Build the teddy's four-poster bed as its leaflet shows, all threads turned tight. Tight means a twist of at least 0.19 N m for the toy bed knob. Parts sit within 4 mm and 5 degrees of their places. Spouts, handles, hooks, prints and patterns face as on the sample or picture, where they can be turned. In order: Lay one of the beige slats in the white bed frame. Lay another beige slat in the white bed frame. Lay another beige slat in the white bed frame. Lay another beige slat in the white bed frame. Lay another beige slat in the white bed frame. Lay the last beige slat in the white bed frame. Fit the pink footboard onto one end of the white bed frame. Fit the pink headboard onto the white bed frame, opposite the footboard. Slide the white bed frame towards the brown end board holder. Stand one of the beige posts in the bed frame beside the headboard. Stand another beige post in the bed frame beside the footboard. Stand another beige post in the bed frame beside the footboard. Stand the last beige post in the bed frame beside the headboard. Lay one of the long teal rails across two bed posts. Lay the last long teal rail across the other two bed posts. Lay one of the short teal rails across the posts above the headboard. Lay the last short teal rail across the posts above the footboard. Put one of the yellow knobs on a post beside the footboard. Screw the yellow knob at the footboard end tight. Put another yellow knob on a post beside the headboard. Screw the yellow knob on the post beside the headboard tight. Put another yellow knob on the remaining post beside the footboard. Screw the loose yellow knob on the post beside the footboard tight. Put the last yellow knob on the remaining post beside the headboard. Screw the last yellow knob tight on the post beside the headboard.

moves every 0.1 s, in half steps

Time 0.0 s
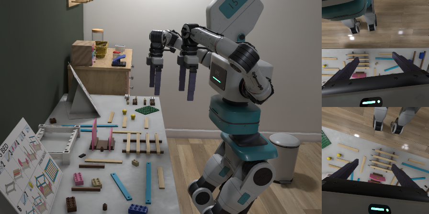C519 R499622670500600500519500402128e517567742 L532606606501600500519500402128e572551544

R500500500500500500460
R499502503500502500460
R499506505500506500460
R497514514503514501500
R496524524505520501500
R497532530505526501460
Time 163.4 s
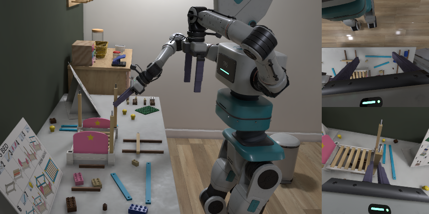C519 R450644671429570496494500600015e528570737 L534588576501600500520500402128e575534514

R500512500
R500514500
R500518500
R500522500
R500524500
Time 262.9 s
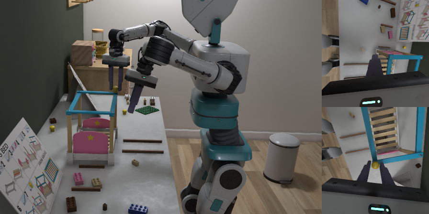C519 R451624671500600500402500517035e500554727 L474628600473595484408469475000e500548538

R500500500499390498500 L481538511485534502500
R500500500499390498500 L483538510484534500500
R498500501500390500500 L483538510484534500500
R500500500500390500500e499508503 L482536513483534503500
R500500500500390500500 L482538513483534503500
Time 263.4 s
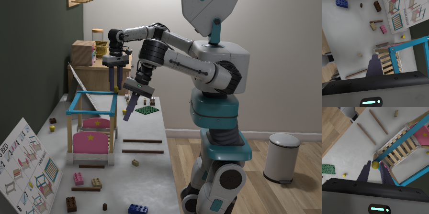C519 R451624671500600500434500424035e500557728 L469638603466592479406467511000e495551546

R500500500500390500500 L481538511482534501500
R500500500500390500500 L481538511484534500500
R500500500500390500500e498508501 L482538513483534499500
R500500500500390500500 L483536510481532500500
R500500500500398500465 L483538510481532500500
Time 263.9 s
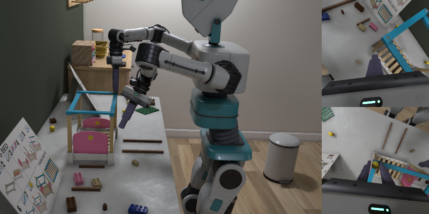C519 R451624671500600500521500402035e499560728 L464648606459588476414471542000e492556555

R500500500500436500500 L481538511479532501500
R500500500500484500500 L482538513478532499500e493510546
R500500500500542500500e502490499 L482536513478532499500e495512545
R500500500500586500500 L482536513478530499500
R500500500500606500500 L483538510478530499500
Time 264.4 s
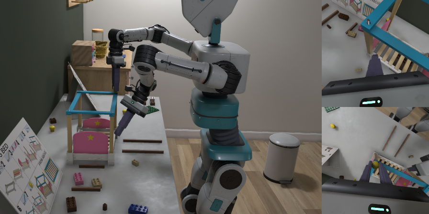C519 R451624671500600500536500407026e499559728 L459658609452583472431484570000e490561566

R500500500500610500500 L483538510480530498500
R500500500500610500500e503486498 L482536509482528497500
R502500499500610500500 L481538507485522498500
R502500499500610500500 L482538501488516500500
R500500500500610500500 L485536498e496534500
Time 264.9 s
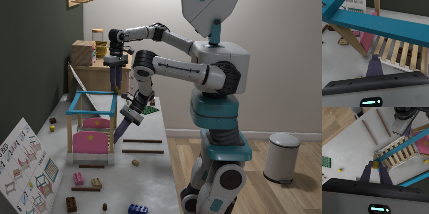C519 R451624671500600500439500421026e500557728 L454668611447579470450499586000e489567574

R500500500499610498500 L485530495498504501500e495536489
R500500500499610498500 L487526494e497530488
R500500500500610500500 L493520497
R502500499500610500500e502484496 L497514499
R502500499499610498500
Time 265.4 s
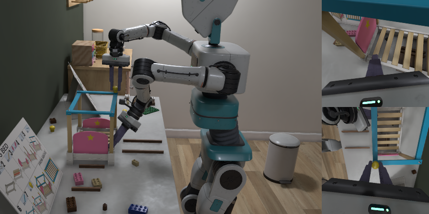C519 R451624671499600500402499521026e501553727 L451675610446578470452500588000e488574573

R500500500499610498500 L500508500
R499500498499610498500e503484493 L500508500502500499500
R499500498499610498500
R499500498499612498500
R499500498499610498500
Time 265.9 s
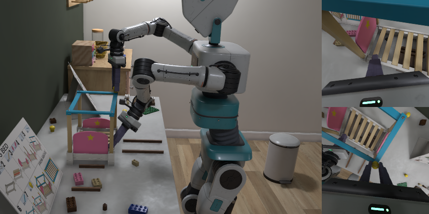C519 R451624671499600500468500595026e501549726 L451675610446578470452500588000e488574573

R500500500499610498500e503482493
R500500500499610498500
R499500498499610498500
R499500498500610500500
R499500498500610500500e506480491
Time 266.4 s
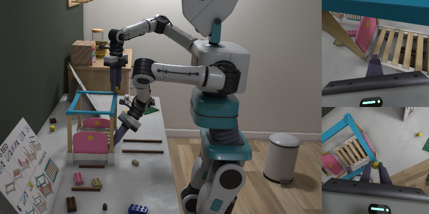C519 R451624671500600500565500576026e502545724 L451675610446578470452500588000e488574573

R498500501499610498500
R498502501499610498500
R498502501500610500500
R500502500500610500500e508474486
R500502500500602500500
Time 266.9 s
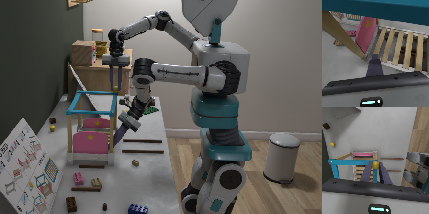C519 R451624671500600500599500483026e504539721 L451675610446578470452500588000e488574573

R500500500500564500500
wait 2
R497500499
R497500499500500500510
R498500501500500500509
hold
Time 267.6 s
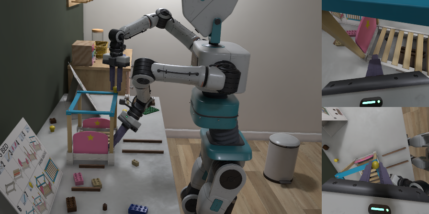C519 R451624671500600500590500456026e504538720 L451675610446578470452500588000e488574573

hold
hold
hold
R497502499500494500500
R497502499500456500500
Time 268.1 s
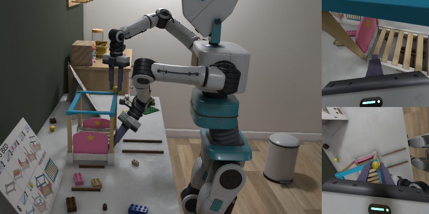C519 R451624671499600500592500462035e504538720 L451675610446578470452500588000e488574573

R500502500500416500500
R500500500500398500500
R499500498500396500500
R498500501502394499500
R498502501500394500500
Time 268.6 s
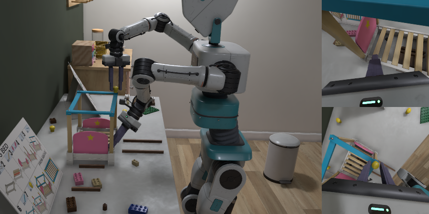C519 R451624671500600500585500553035e503543723 L451675610446578470452500588000e488574573

R497500499500394500500e497514507
R500500500500394500500
R499500498500394500500
R500502500500394500500
R498502501500394500500
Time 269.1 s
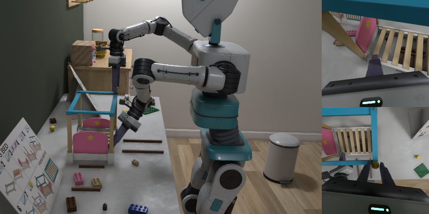C519 R451624671500600500502500600035e502548725 L451675610446578470452500588000e488574573

R497500499500394500500e498510504
R497500499500396500500
R499500498500396500500
R500502500500394500500
R498500501500394500500
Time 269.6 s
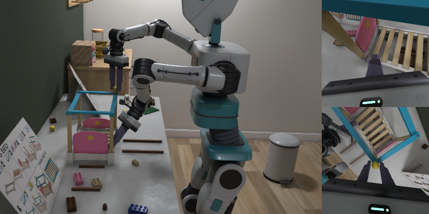C519 R451624671500600500417500556035e501552727 L451675610446578470452500588000e488574573

R498500501500394500500e498506501
R498500501500394500500
R499500498500394500500
R500502500501394497500
R498502501502394499500
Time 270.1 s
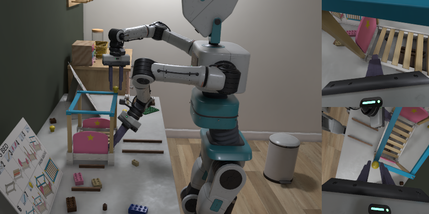C519 R451624671500600500408500462035e500555727 L451675610446578470452500588000e488574573

R497502499500394500500
R499500498500394500500e499508503
R500500500500402500500
R500500500500438500500
hold
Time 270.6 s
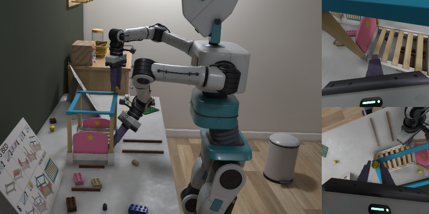C519 R451623671500600500461500408035e500558728 L451675610446578470452500588000e488574573

hold
R497502499500500500465
hold
hold
R500500500
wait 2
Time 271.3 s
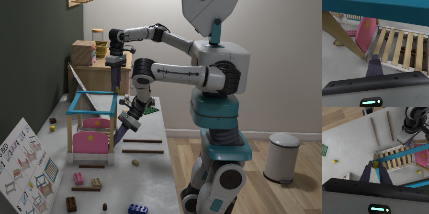C519 R451624671499600500461500408026e500558728 L451675610446578470452500588000e488574573

R498500501499508498500
R498500501499544498500
R500500500500582500500e502484496
R500502500502600499500
R499502498501604497500
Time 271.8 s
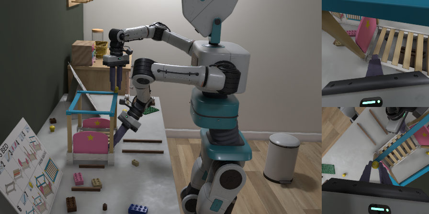C519 R451624671499600500421499439026e500556728 L451675610446578470452500588000e488574573

R498502501499606498500
R500502500500606500500
R500502500499604498500e502486496
R500504500499598498500
R500504500499562498500
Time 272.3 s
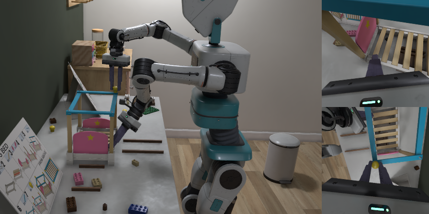C519 R451624671499600500405499530026e501553727 L451675610446578470452500588000e488574573

hold
hold
hold
R500504500499540498500
R500504500499582498500
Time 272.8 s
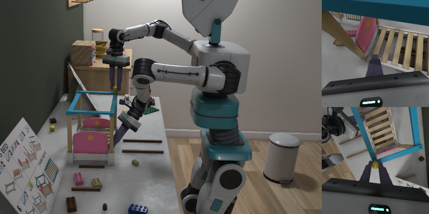C519 R451624671499600500410499543026e501552727 L451675610446578470452500588000e488574573

R499504498499598498500
R499504498499598498500e502484492
R499504498499598498500
R500502500499598498500
R500502500499600498500
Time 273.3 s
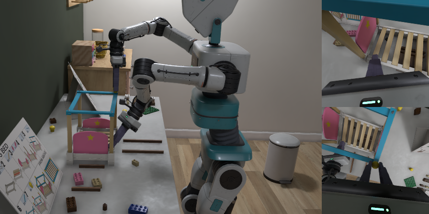C519 R451624671499600500487500599026e502549726 L451675610445578470452500588000e488574573

R499502498499592498500
R499502498499558498500
hold
hold
hold
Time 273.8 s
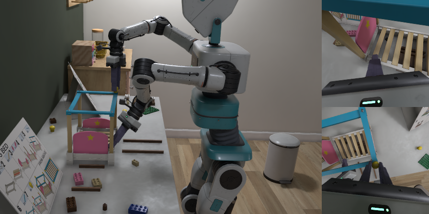C519 R451624671500600500531500595026e502547725 L451675610446578470452500588000e488574573

R499502498500542500500
R499502498500582500500e507482496
R500502500499598498500
R498502501499598498500
R498502501500598500500
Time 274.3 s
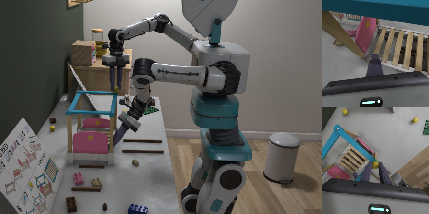C519 R451624671500600500583500555026e503544723 L451675610446578470452500588000e488574573

R498502501500598500500
R500502500500600500500e507478489
R499502498500592500500
R497502499500558500500
R497502499500522500500
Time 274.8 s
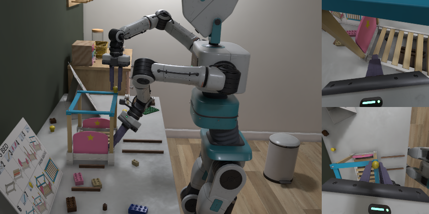C519 R451624671500600500598500479026e504540721 L451675610445578470452500588000e488574573

hold
hold
R497500499
R497496499500500500510
R497496499500500500509
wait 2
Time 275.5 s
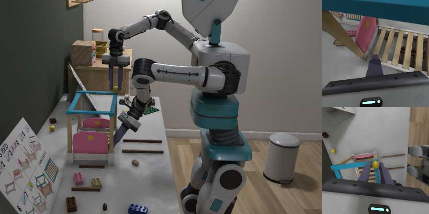C519 R451623671500600500598500478036e504539721 L451675610446578470452500588000e488574572

R500500500500492500500
R500502500500458500500
R501502502500422500500
R498502501500404500500
R498502501500400500500
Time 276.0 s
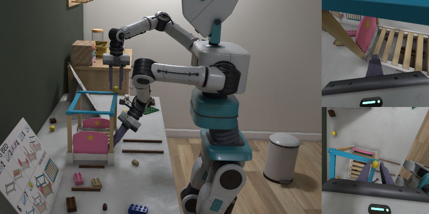C519 R451623671500600500596500526035e503542723 L451675610446578470452500588000e488574572

R498502501500400500500e494514506
R498502501500402500500
R500502500500402500500
R500502500500400500500
R499502498500400500500
